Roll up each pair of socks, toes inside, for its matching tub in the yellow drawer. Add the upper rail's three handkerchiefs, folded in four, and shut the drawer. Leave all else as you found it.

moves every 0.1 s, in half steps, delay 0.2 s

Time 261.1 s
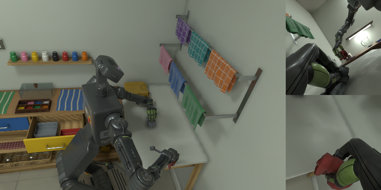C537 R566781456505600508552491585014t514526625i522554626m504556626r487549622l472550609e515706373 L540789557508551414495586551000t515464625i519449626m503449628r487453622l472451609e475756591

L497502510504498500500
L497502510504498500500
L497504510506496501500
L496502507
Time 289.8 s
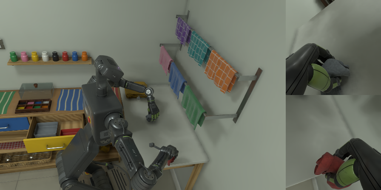C537 R564779463504600508552491585014t514526625i522554626m504556626r487549622l472550609e519706375 L542789562501600499456501590023t515473624i521434625m504436625r487439621l472437609e463739611

R478484576e571498550 L493466514495480497500
R477486575499502502500 L490470526494474495500
R479488570 L487476536494470495500
R477492565499504502500 L486480542494470495500e450482520
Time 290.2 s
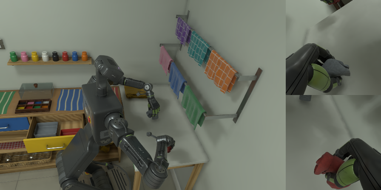C537 R560775479504600506552493585014t514526625i522554626m504556626r487549622l472550609e533707384 L541779564503600495447505584023t515473624i521434625m504436625r487439621l472437609e459736614

R480492559 L484484546495470496500
R480492555498504499500 L484486546495468496500
R482492556498504499500 L485488544494468495500
R482494556 L485488544496470494500
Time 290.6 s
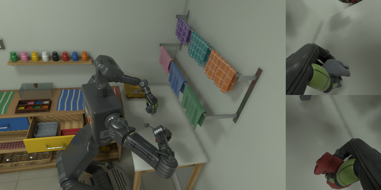C537 R556774494503600505554494584014t514526625i522554626m504556626r487549622l472550609e546707396 L539775573508599493429511570023t515473624i521434625m504436625r487439621l472437609e448732618

R481496557499502502500 L485490544496470494500
R479494561499504502500 L486490542496470494500
R479494566e534504581 L486490538496470494500
R479496566500502500500e529502583 L487490536498468495500
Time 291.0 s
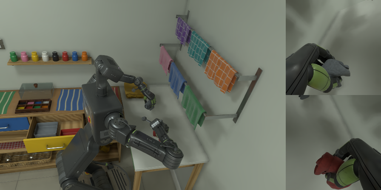C537 R552773506502600504556496583014t514526625i521554626m504556626r487549622l472550609e554709411 L536773582514599491416517551023t515473624i521434625m504436625r487439621l472437609e438729620

R480496564498502499500e524500583 L487492536498468495500
R479496561 L487492536499470493500
R479496561499502502500 L486494533499470493500
R479496561 L487492531499468493500
